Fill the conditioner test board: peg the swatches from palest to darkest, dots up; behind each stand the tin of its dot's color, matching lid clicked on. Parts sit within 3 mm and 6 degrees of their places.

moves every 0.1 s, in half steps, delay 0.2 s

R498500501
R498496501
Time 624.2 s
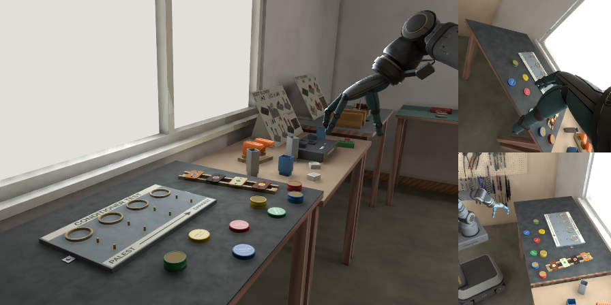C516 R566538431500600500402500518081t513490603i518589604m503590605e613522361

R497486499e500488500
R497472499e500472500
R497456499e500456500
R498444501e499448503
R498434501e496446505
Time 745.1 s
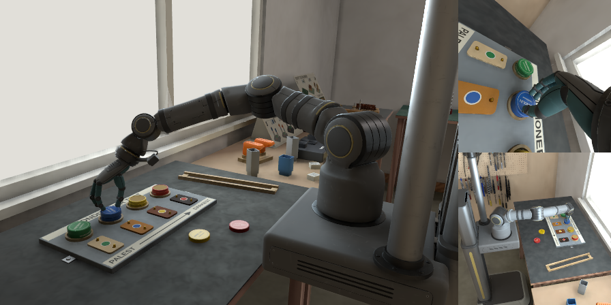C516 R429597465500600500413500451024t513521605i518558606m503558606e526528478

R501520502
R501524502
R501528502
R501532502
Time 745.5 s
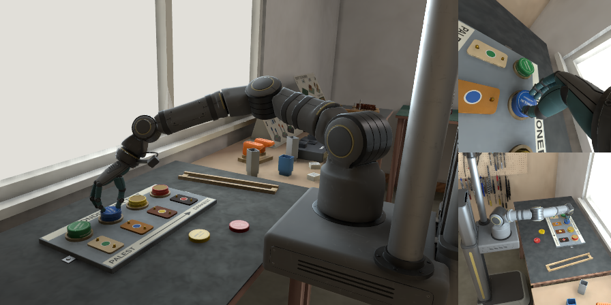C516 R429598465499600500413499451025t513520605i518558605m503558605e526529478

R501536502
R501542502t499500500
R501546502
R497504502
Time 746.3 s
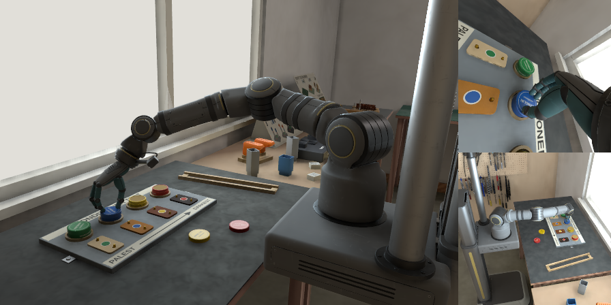C516 R429598465500600500413500451025t513520604i518557605m503558605e525530478

Ri501501500
R503502501t499496500i501506500m500504500
R507492500t499489500i501513500m499509500
R517482497t499481500i500520499m499514500
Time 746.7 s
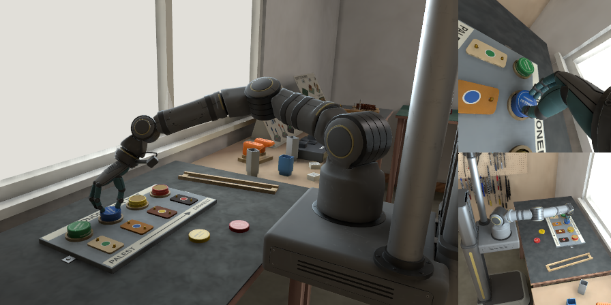C516 R429598465500600500413500451025t513520604i518558605m504559605e525529478

R541472490500498500500t500479499i499520499m499515500
R569468483500496500500t501489500i499509500m500510500
R600476476500494500500t501497500i499501500
R622484470500494500500
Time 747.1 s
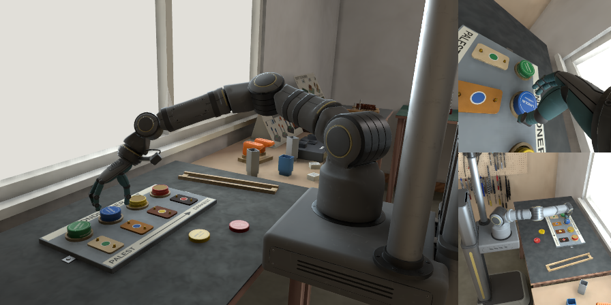C516 R432595465500600500413500451062t512502604i518579605m503574605e528527479

R635494464499494498500i500498500
R638498462499494498500
R640500461499492498500
R638502462499492498500
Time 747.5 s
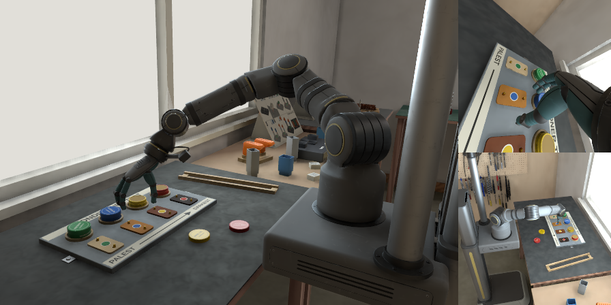C516 R451593460499600500415499448063t513501605i517577605m503576605e542516484

R635506464499492498500
R624514466499494498500
R605530473499494498500
R580540478
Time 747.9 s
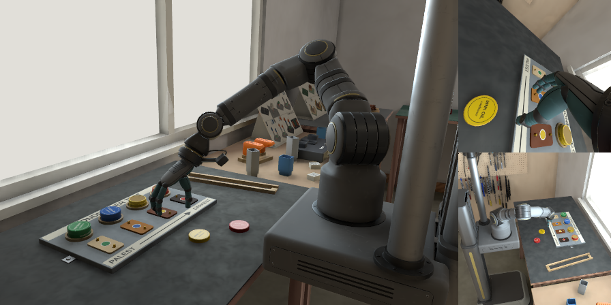C516 R474593454500600500417500445063t513501605i518577605m503576605e558507484

R550542487
R525536492
hold
hold
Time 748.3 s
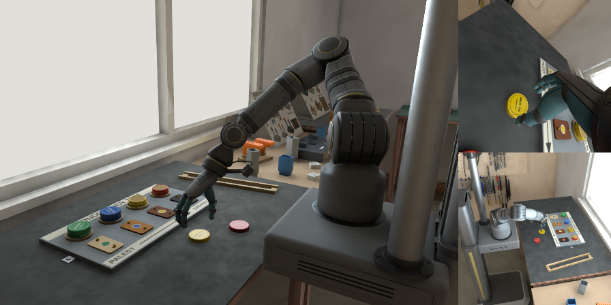C516 R486599450500600500418500443063t513501605i518577605m503576605e566505484

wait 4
R498500501
hold
hold
R498500501
hold
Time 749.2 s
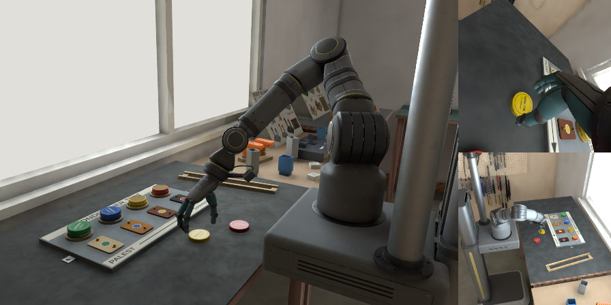C516 R487601450500600500418500443063t513501605i518577605m503576605e565505484

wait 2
R500506500
R500512500
R500522500
R500530500
R500530500
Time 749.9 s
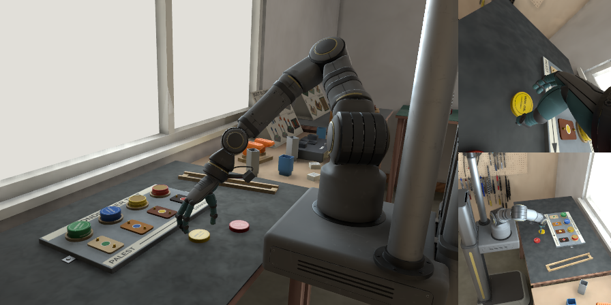C516 R487602450500600500418500443063t513501605i518577605m503576605e565505484

R500524500
R498514501
hold
hold
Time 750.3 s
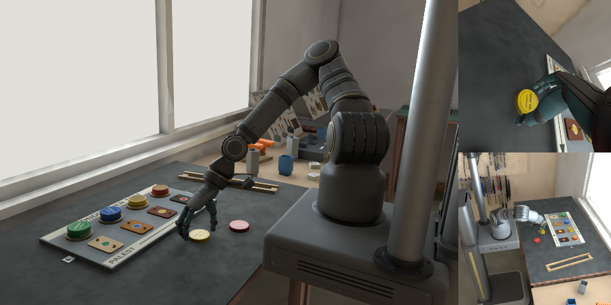C516 R487607450500600500418500443063t513501605i518577605m503576605e562507485

hold
Rt500503500i500496500m500497500
Rt500505500i500494500m500495500
Ri500494500m500495500
Rt500505500i500494500m500495500
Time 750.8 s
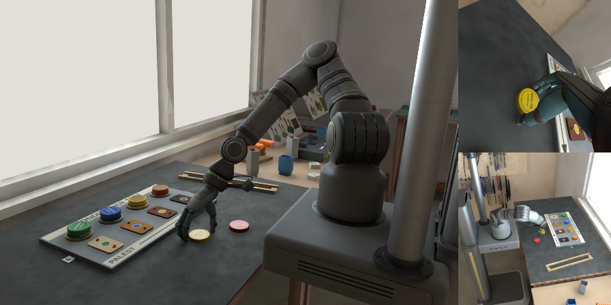C516 R487607450500600500418500443060t513503605i518575605m503575605e561507485

Rt500504500i500495500m500495500
Rt500504500
Rt500501500i500499500m500500499
Rt500506500i500497500m500500499
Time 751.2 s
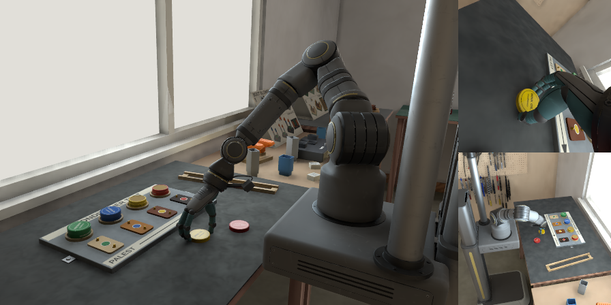C516 R487607450500600500418500443049t513507605i518569605m504569605e561507485

R500498500t500507500i500496500m500499500
R500490500i500495500m500498500
R500480500i500494500m500497500
R496460505t500507500
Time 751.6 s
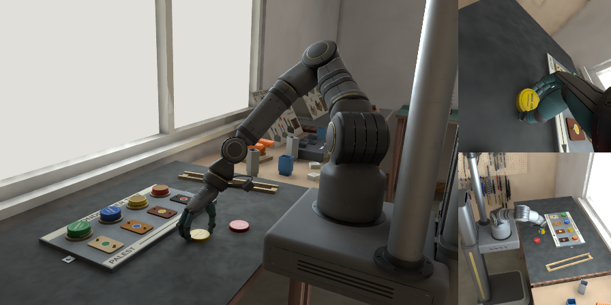C516 R487607450500600500418500443048t513509605i518569605m504569605e561507485

R487442510
R467432527
R443432545500502500500
R422450565500504500500
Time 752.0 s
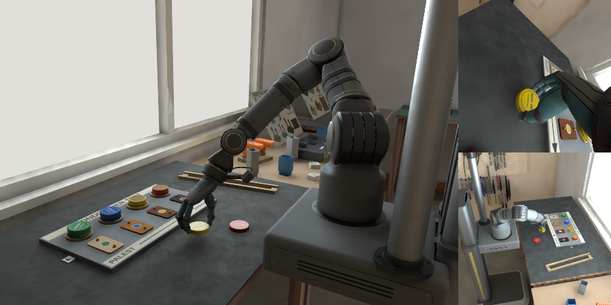C516 R486601450500600500418500443047t513508605i518568605m503568605e564506485

R408468576500506500500
R401486580500506500500
R397494582500508500500
R397500582500508500500
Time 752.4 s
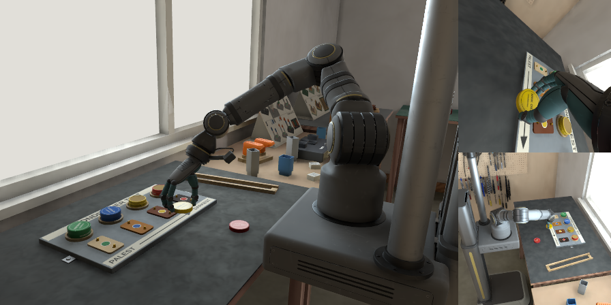C516 R473593461500600500417500445047t513508605i518568605m503568605e563509486

R400502582501508502500
R403502579501506502500
R408504576501506502500t502507500
R419510567
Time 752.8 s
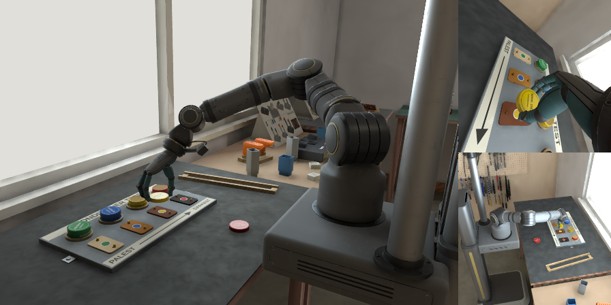C516 R457593474501600499415500448047t513508605i518568605m503568605e552518489

R431514557501506502500
R452518540
R470518525
R486514511
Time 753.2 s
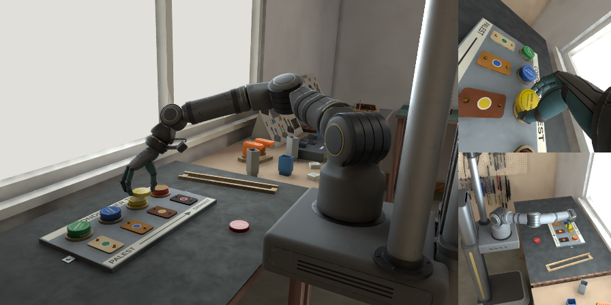C516 R444594484500600499413500450047t514508605i518568605m503568605e541527488

Rt499507499
hold
hold
hold
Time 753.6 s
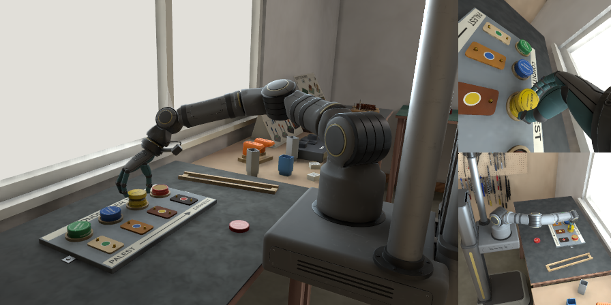C516 R441596487500600500413500451047t514508605i518568605m503568605e537531486

hold
hold
hold
R503498501
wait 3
R500506500
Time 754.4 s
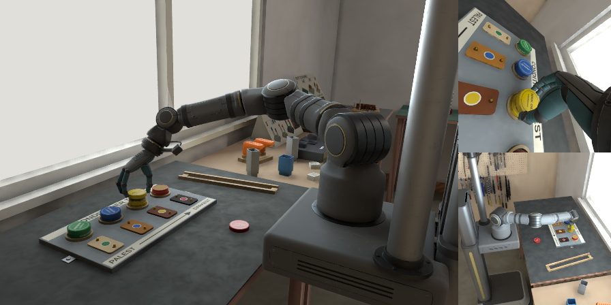C516 R441596487500600500413500451047t513508604i518568605m503568605e537531487

R499514498
R499520498
R500522500
hold
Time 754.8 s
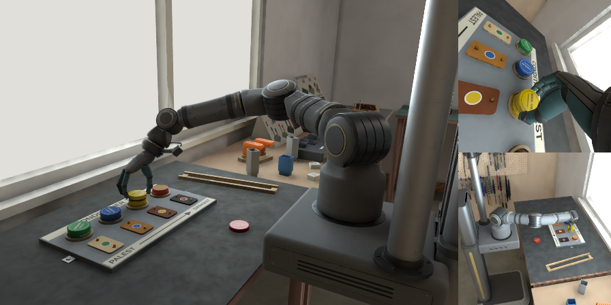C516 R441598487500600500413500451047t513508604i518568605m503568605e537531487

hold
hold
hold
Rt501505500i499496500
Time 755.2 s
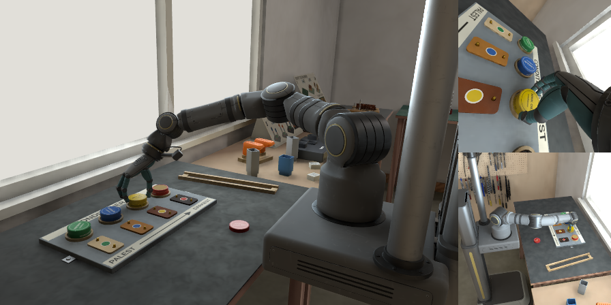C516 R441600487500600500413500451047t513508604i518568605m503568605e536533487

Rt500502500i500499500m500499500
Rt500499500i500501500m500501500
Rt500499500i500501500m500502500
R500500500t500498500i500502500m500502500
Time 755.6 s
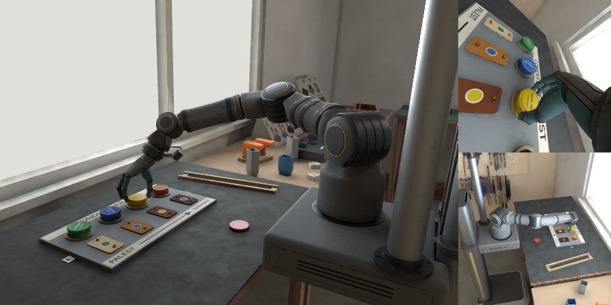C516 R441600487500600500413500451048t513508604i518568606m503568605e536533487

Rt500497500i500503500m500503500
Rt500496500i500504500m500504500
Rt500498500i500504500m500504500
hold
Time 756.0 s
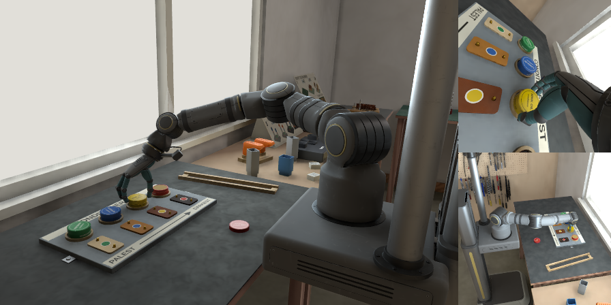C516 R441600487500600500413500451053t513505604i518571606m503571605e536533487

hold
R500496500
R501484502
R501472502
R501474502
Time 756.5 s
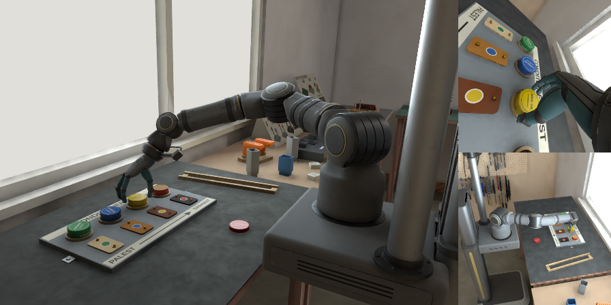C516 R441600487500600500413500451058t513504604i518574606m503574605e536533487

hold
R500494500
hold
R500498500
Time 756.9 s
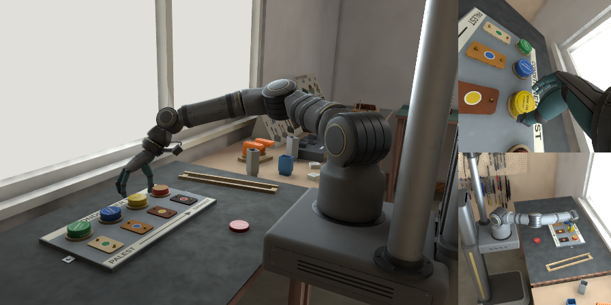C516 R441596487500600500413500451058t513504604i518574606m503574605e537531487

hold
Rt500506500i500495500m500494500
Rt500512500i500490500m500489500
Rt500512500i500489500m500488500
Rt500511500i500489500m500489500
Rt500504500i500497500m500499500
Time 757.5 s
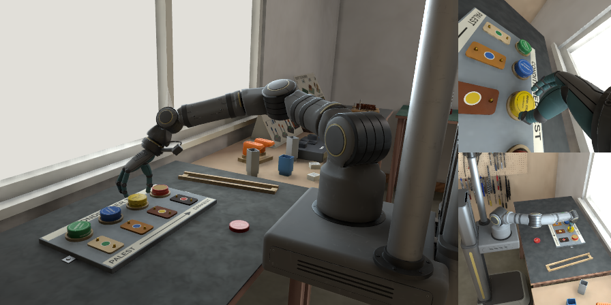C516 R441596487500600500413500451044t513511605i518568606m503567605e537531487

Rt501514497i500490498m500496499
Rt500502500i500497500m500498500
Rt500505499i500495499m500497500
Rt501515496i499489497m500493499
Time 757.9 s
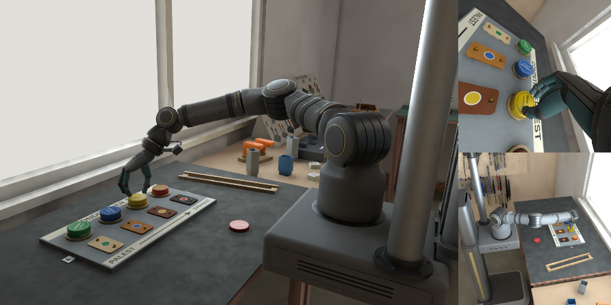C516 R441596487500600500413500451024t513522604i518558605m503560605e537531487

Rt499498500i500501500m500499500
R500502500t499495501
R500506500m500503501
R500510500
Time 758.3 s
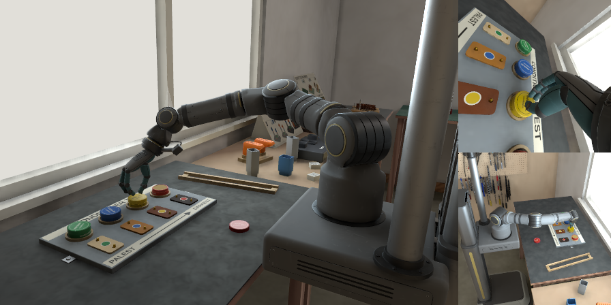C516 R441596487500600500413500451014t513528603i517553604m503556605e537531487

R501514502
R501514502
R501514502
R501518502
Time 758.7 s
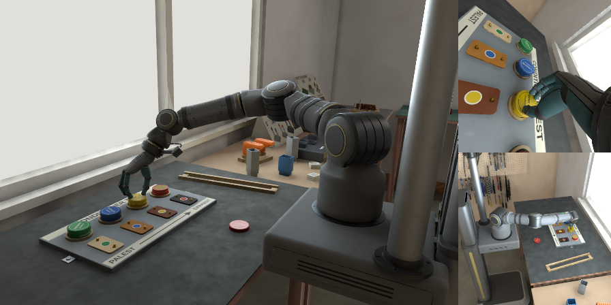C516 R441598487500600500413500451024t512521604i518558605m503558605e537532487

R501522502
R501526502e492504498
R501530502t500499501i500501501
R501536502
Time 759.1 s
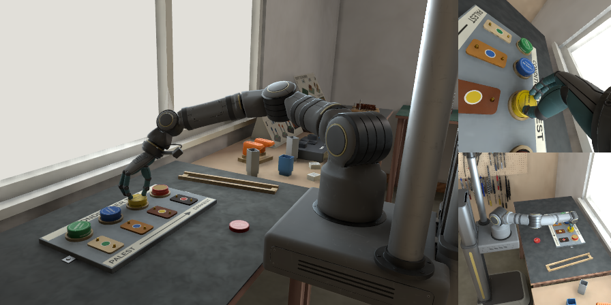C516 R441598487499600500413499451025t512521604i518558605m503558605e537532487

R501540502t501502500i500499500m500499500e492510498
R501546502t501508499i500496499m500497499
R498504501t501509498i500495499e501502502
Re505504504
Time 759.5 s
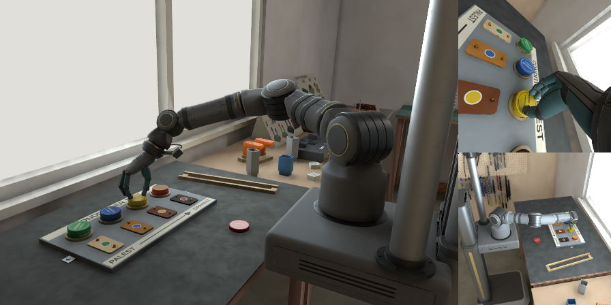C516 R441598487499600500413499451024t513521604i518557605m504558605e536531486

hold
Rt500504499i499496499
R504502502
hold
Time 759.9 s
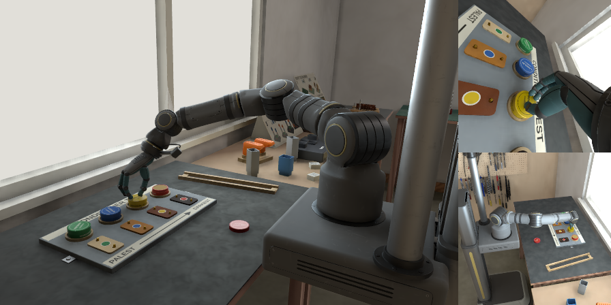C516 R440598487500600500413500451014t514529602i518555605m504555604e536531486

R504498502t499487502i500509501m500507501
R507490500t499481502i501518501m500513501
R516480495502498499500t500477502i501526500m500514501
R535470489500494500500t500481501i500521499m500516500
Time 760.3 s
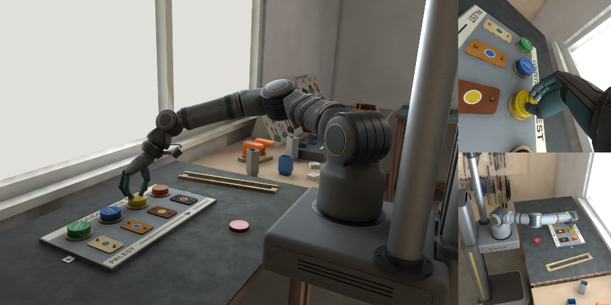C516 R441598487500600500413500451020t513525603i517557605m503558605e536531486

R559468479500490500500i500509500m500511500
R588474471500486500500i500500501
R607482465500482500500i500497501
R621492461499480498500
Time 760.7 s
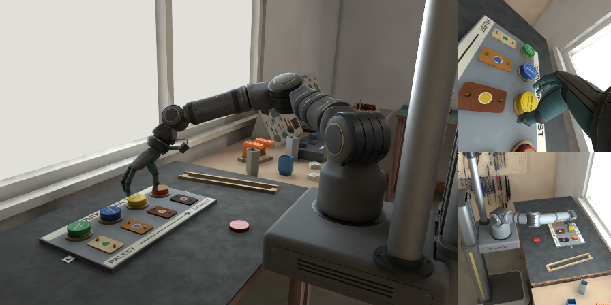C516 R447594485500600500414500448062t513503605i518580605m503575605e541527488

R624496459499478498500
R626500458499480498500
R626500458499478498500
R628500457499478498500
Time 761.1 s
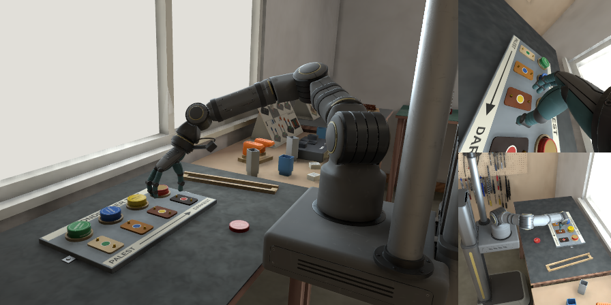C516 R466592479500600501421500439063t513502605i518577605m503577605e557520491

R626500458499478498500
R626500458499480498500
R622504458499480498500
R616510461499480498500
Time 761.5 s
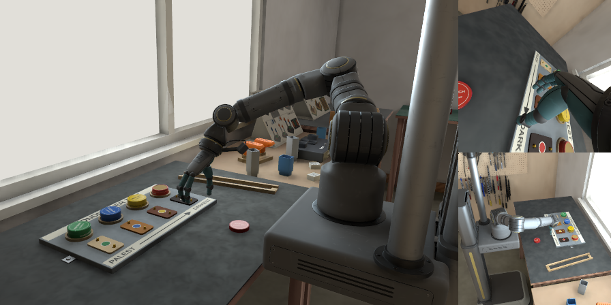C516 R487592472500600501428500430063t513502605i518577605m503577605e574517490

R602522465498482501500
R583536472497486499500
R558542480497490499500
R533540490499494498500
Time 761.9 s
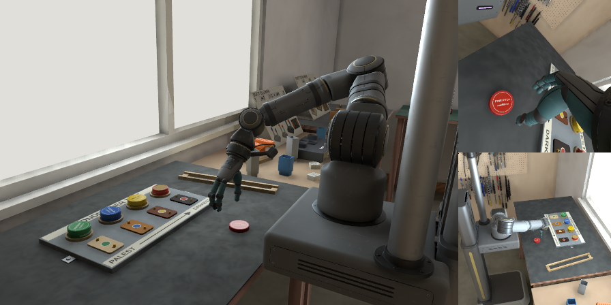C516 R505594465499600500436500423063t513502605i518577605m503577605e590515486

R516530495
R504518500
hold
hold
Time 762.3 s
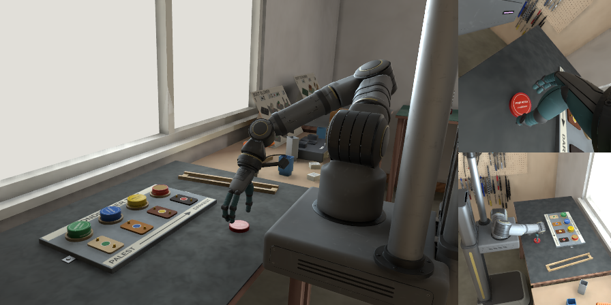C516 R512601463500600500439500421063t513502605i518577605m503577605e595518485

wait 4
R498500501
hold
hold
R497506499
R497512499
R497522499
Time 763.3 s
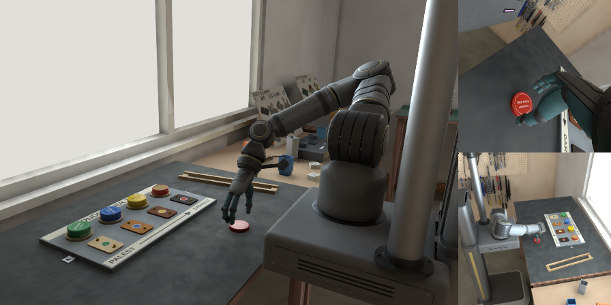C516 R511601463500600500439500421063t513502605i518577605m503577605e594518485

R498530501
R500530500
R500524500
R500514500
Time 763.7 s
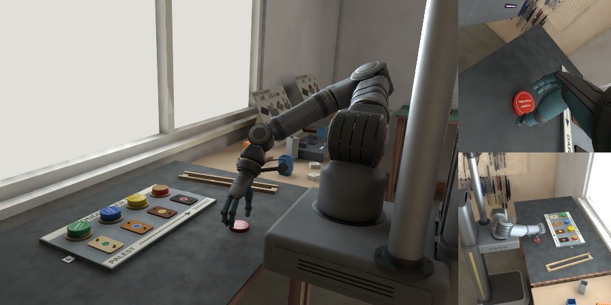C516 R511604463500600500439500421063t513502605i518577605m503577605e593519486

hold
hold
hold
Rt500502500i500498500m500497500
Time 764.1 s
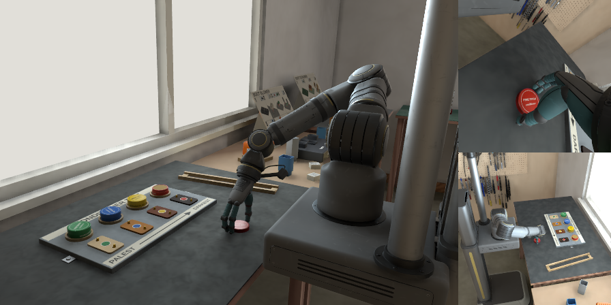C516 R511607463500600500439500421063t513502605i518577605m503577605e592521487

Rt500508500i500492500m500495500
Rt500509500i500495500m500495500
Rt500504500i500496500m500495500
Rt500503500i500496500m500495500
Rt500501500i500499500m500499500
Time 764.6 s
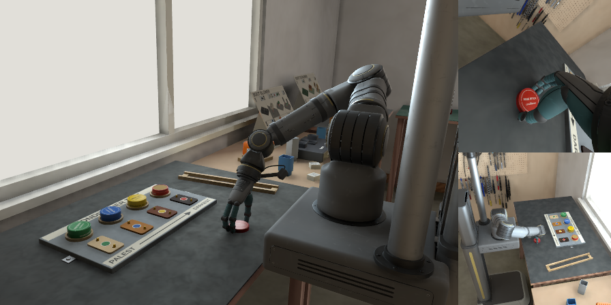C516 R511607463500600500439500421051t513508605i518572606m503572605e592521487

Rt500506500i500497500
hold
R500498500t500507500i500495500m500498500
R500490500
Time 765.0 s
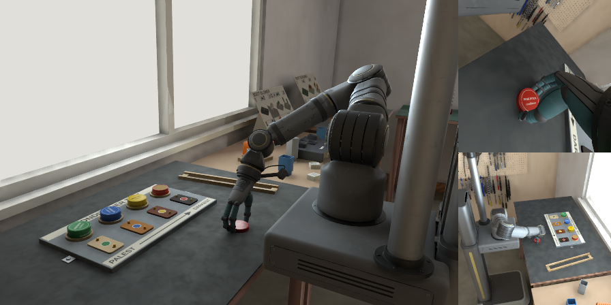C516 R511607463500600500439500421049t513509605i518571606m503570605e592521487

R498478501
R493456504t501506499
R486438511500504500500
R462430530500510500500
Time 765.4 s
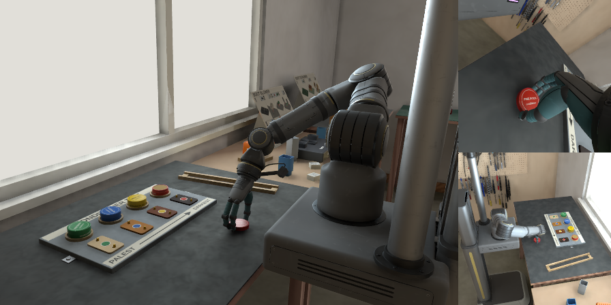C516 R511605463500600500439500421048t512510605i518570606m503570605e592520486

R438434548500518500500
R411454566500526500500
R399474576500530500500
R393488582500532500500
